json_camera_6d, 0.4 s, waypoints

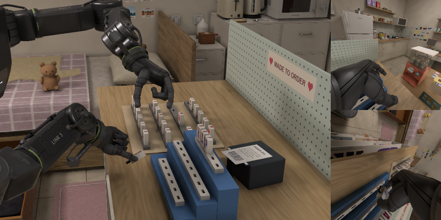R -83 117 1064, 86 46 21, -23 -2 97, 16, tips 13 19 104, 12 57 105, 5 38 53, -9 35 47, -18 35 43. L -26 -15 945, -6 92 -39, -99 -3 10, 38, tips 12 -4 105, 13 -74 106, 5 -36 62, -9 -34 55, -18 -33 50. Base. Camera 627, 1 -92 -38
{"right": {"position": [-0.083, 0.117, 1.064], "rotation": [-0.452, 0.887, -0.093, -0.230, -0.016, 0.973], "gripper": 0.016, "thumb": [0.013, 0.019, 0.104], "index": [0.012, 0.057, 0.105], "middle": [0.005, 0.038, 0.053], "ring": [-0.009, 0.035, 0.047], "little": [-0.018, 0.035, 0.043]}, "left": {"position": [-0.026, -0.015, 0.945], "rotation": [-0.085, -0.392, -0.916, -0.994, -0.026, 0.104], "gripper": 0.038, "thumb": [0.012, -0.004, 0.105], "index": [0.013, -0.074, 0.106], "middle": [0.005, -0.036, 0.062], "ring": [-0.009, -0.034, 0.055], "little": [-0.018, -0.033, 0.050]}, "base": [0.000, 0.000, 0.000]}

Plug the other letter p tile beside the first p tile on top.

{"right": {"position": [-0.076, 0.110, 1.005], "rotation": [-0.190, 0.963, -0.189, -0.151, 0.162, 0.975], "gripper": 0.001, "thumb": [0.014, 0.029, 0.102], "index": [0.014, 0.048, 0.103], "middle": [0.005, 0.037, 0.054], "ring": [-0.009, 0.036, 0.047], "little": [-0.018, 0.034, 0.044]}, "left": {"position": [-0.026, -0.015, 0.945], "rotation": [-0.084, -0.390, -0.917, -0.995, -0.024, 0.101], "gripper": 0.039, "thumb": [0.012, -0.004, 0.105], "index": [0.013, -0.074, 0.106], "middle": [0.005, -0.036, 0.062], "ring": [-0.009, -0.035, 0.055], "little": [-0.018, -0.032, 0.050]}, "base": [0.000, 0.000, 0.000]}
